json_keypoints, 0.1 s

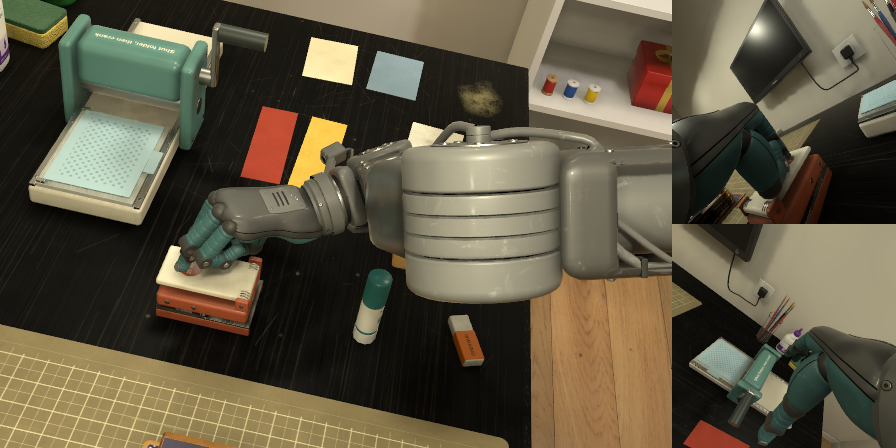R 614 -120 1041, 1 1 -100, 100 5 1, 96, tips 15 -12 123, 21 106 124, 4 106 125, -13 107 122. L 581 152 805, 53 33 -78, -66 -42 -63, 0, tips 21 -44 80, 16 -54 126, 6 -43 75, -10 -40 66. Camera 437 727 1469, 1 -72 -70, -98 -16 15
{"right": {"points": [612.8, -121.2, 1161.2, 555.6, -123.2, 1040.8, 671.5, -117.5, 1041.5], "thumb": [14.9, -12.0, 123.1], "index": [21.1, 105.6, 124.2], "middle": [3.9, 106.3, 125.3], "ring": [-12.6, 106.7, 121.6]}, "left": {"points": [517.2, 112.3, 898.4, 574.4, 147.6, 798.5, 587.6, 156.0, 811.0], "thumb": [21.0, -43.9, 80.3], "index": [16.2, -53.6, 126.2], "middle": [5.8, -43.2, 74.8], "ring": [-10.1, -40.2, 66.3]}}

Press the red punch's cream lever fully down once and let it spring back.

{"right": {"points": [612.5, -121.4, 1161.4, 555.2, -123.5, 1041.1, 671.1, -117.7, 1041.8]}, "left": {"points": [517.9, 114.7, 911.5, 573.8, 149.9, 810.8, 587.1, 158.3, 823.1], "thumb": [21.8, -44.6, 80.4], "index": [18.3, -43.8, 123.1], "middle": [5.8, -43.2, 74.7], "ring": [-10.1, -40.2, 66.2]}}
